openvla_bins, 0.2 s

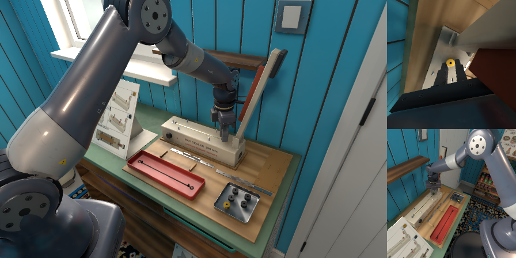R 109 26 799, 6 81 59, 13 58 -81, 20. Base. Camera 600, -6 -81 -59

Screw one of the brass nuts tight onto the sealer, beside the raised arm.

129 127 129 134 191 176 25 128 128 128
